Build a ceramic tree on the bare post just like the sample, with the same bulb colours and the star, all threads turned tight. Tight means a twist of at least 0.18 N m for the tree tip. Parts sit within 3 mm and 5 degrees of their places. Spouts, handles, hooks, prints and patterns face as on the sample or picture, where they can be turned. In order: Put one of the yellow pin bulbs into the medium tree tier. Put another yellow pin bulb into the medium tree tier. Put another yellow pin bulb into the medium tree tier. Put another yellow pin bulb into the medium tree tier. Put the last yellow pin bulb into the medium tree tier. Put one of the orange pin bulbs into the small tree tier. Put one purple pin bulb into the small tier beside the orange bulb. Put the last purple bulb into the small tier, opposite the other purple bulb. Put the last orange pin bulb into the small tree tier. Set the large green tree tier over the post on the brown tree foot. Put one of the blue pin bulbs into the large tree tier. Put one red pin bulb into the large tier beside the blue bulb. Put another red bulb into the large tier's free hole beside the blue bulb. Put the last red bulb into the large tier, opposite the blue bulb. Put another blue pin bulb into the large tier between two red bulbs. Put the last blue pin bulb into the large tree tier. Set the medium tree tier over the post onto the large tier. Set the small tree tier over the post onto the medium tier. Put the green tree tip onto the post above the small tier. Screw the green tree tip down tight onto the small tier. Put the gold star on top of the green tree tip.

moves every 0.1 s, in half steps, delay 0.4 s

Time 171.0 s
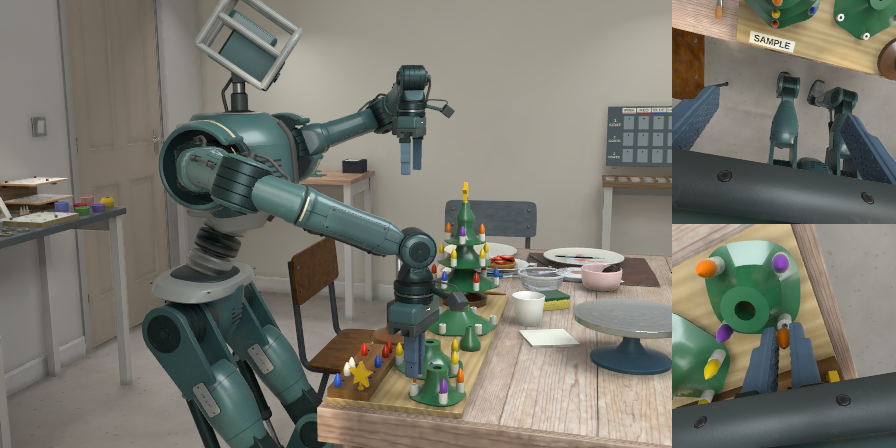C509 R531614557501600499451500413012e461531553 L545545704500600500467500406110e534513775

R500510500
hold
hold
R500502500500500500510
R500502500500500500504
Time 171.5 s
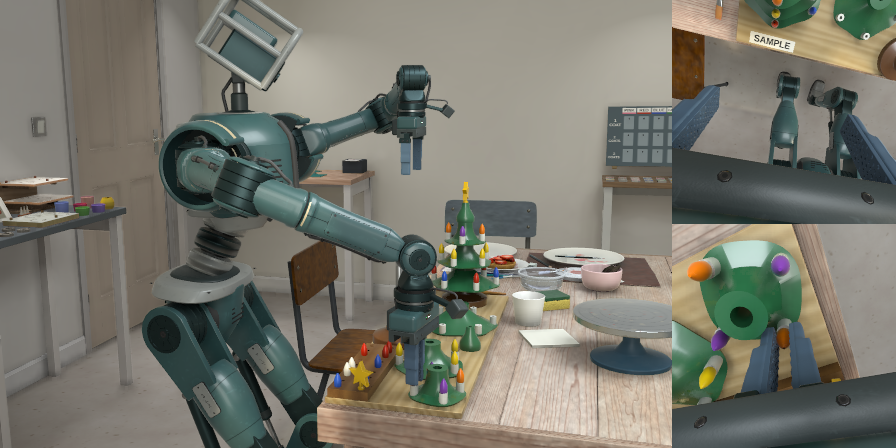C509 R531617557501600499451500413012e461532553 L545545704500600500467500406110e534513775

R500496500 L501502499500500500460
R500478500e497486497 L504512490499500499460
R496460502e486476495 L509524478498502496460
R481454512500496500500e474476490 L518544462495506488460
R462456528500492500500e457480485 L525562448493510481462
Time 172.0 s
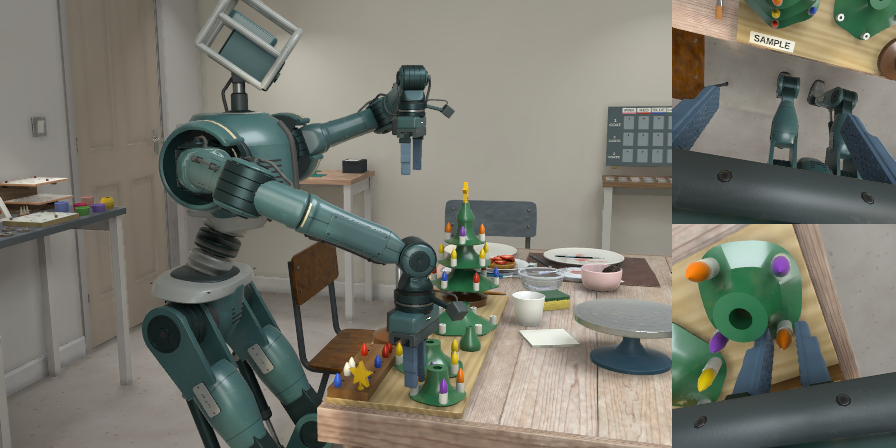C509 R531618557501600499451500413017e462533554 L545545704500600500467500406110e534513775

R440460546500488500500e442478483 L528572439492512476500
R429464555500484500500 L529574435490512475500
R429472552501484501500 L530574433487512475500
R442478544501488501500 L532574432487512475500
R459484531500494500500 L532574432487512475500
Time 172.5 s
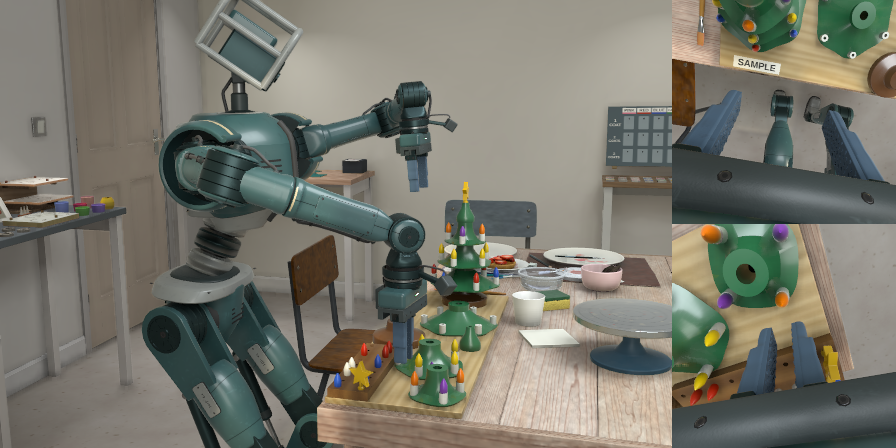C509 R525607561502600499455500411016e456528551 L550556694510599496461500408070e537516771

R476492518500496500500 L530576430487512475500e519534461
R491496508501498501500 L529574432486510477500e516536464
Re500498500 L530574433484510475500e513544461
L532574432484512475500e511552461
R500500500 L529570435486512477500e508552461
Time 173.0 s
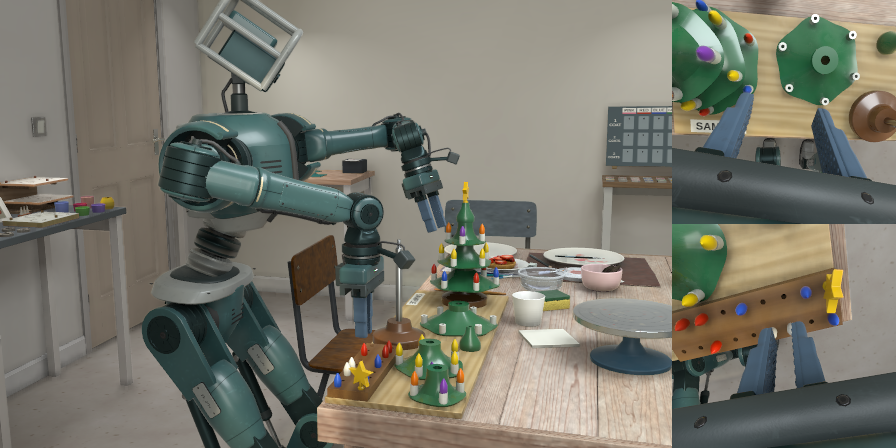C509 R509601573502600499465500406016e441525549 L558577676531593483451500413054e543525762

L522564445486510480500e504546469
L519556458488508484500
L513540477492506491500
L505526491
L501512499499500499500
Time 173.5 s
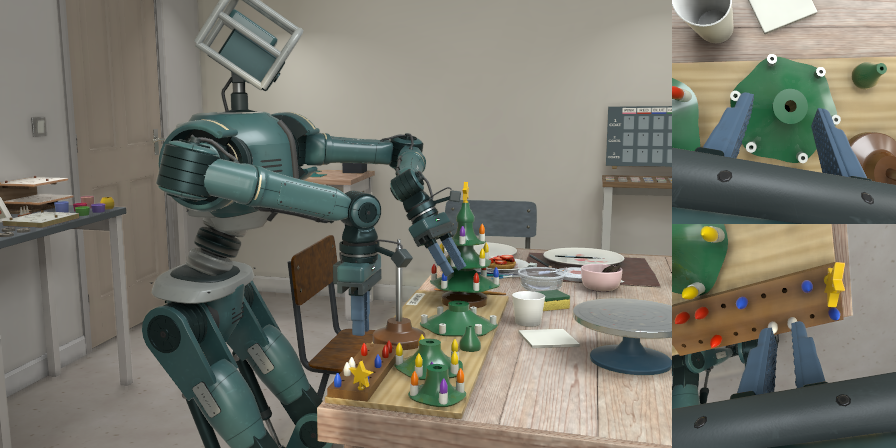C509 R509600574501600500465500406016e440525548 L565597657547582467442501419054e546537750

hold
hold
L500514500
L500528500
L500534500
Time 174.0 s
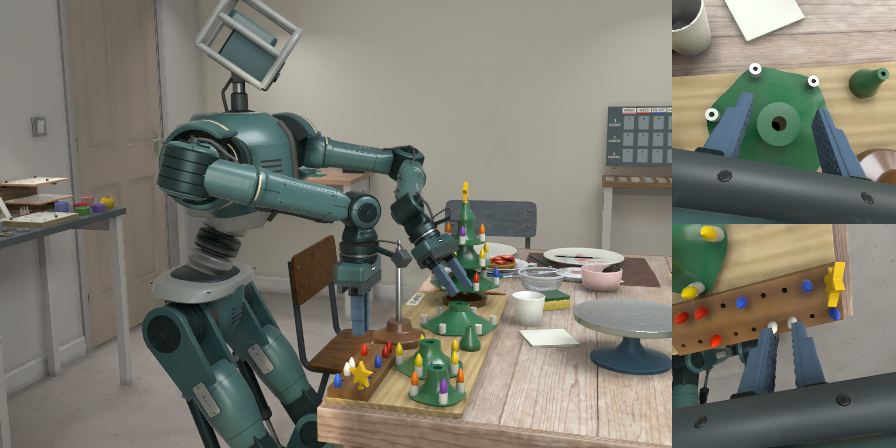C509 R509600574501600500465500406016e440525548 L567605653551577461439500421054e546544747

L500530500
L499522499
L500514500
hold
hold
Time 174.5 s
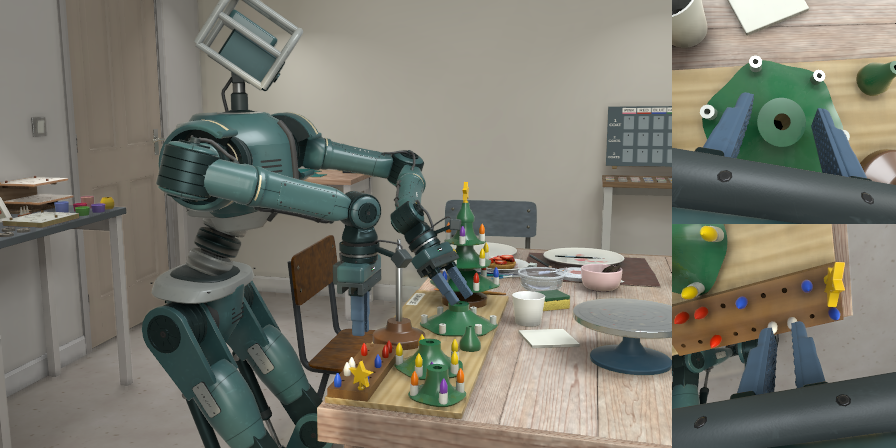C509 R509600574501600500465500406016e440525548 L567610653551577461439500421054e546547746

L500498500500500500493
hold
L500500500
L500500500500500500493
hold
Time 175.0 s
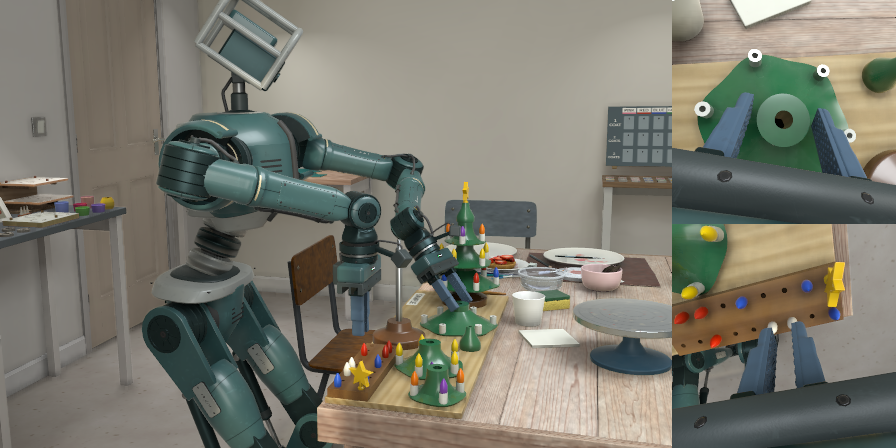C509 R509600574501600500465500406016e440525548 L567613653551577461439500421054e545549746

hold
hold
L500500500500500500493
L500500500500500500504
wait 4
L500486500
L500470500
L500450500e506468505
L499436499500504500500e506460508
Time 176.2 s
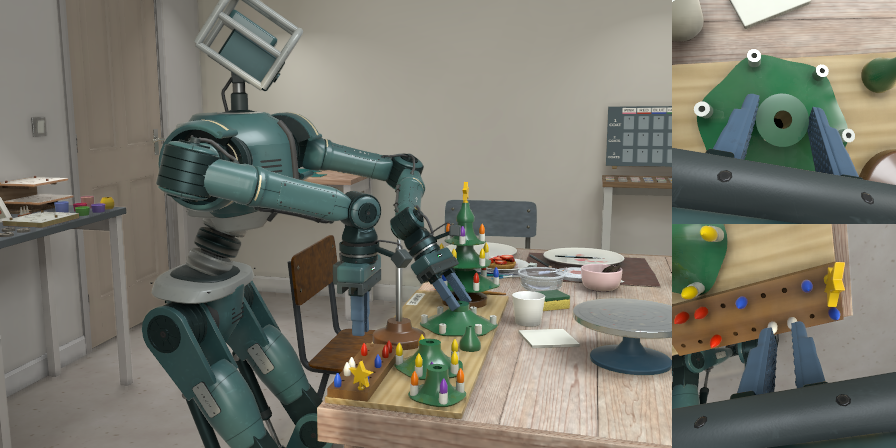C509 R509600574501600500465500406016e440525548 L567613653551577461439500421045e545549746

L499416499500506500500e505452512
L500402500499506499500e504442514
L499396499499508499500
L497396497500508500500
L496398496500508500500
